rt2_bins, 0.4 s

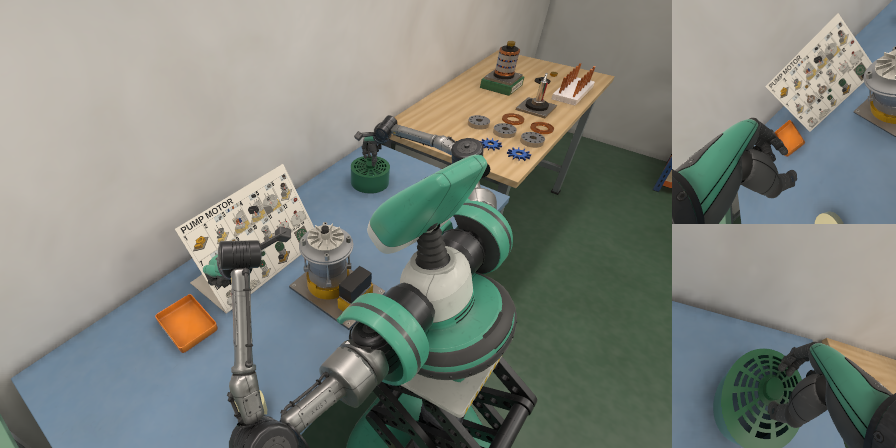R 670 -532 114, 0 0 -100, 87 -50 0, 48, tips 15 16 124, 24 78 125, 6 78 125, -10 40 66, -22 39 59. L 382 329 331, -1 0 -100, -99 17 1, 14, tips 15 -27 124, 15 -68 126, 6 -44 74, -10 -40 66, -21 -40 59. Base. Camera -197 633 1056, 51 -55 -66, -75 -66 -3

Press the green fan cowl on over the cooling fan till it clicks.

0 127 128 120 128 128 128 128 128 128 128 128 128 128 128 128 128 128 128 128 128 128 128 128 128 128 128 128 128 217 128 128 128 128 128 128 128 128 128 128 128 128 128 128 128 128 128 128
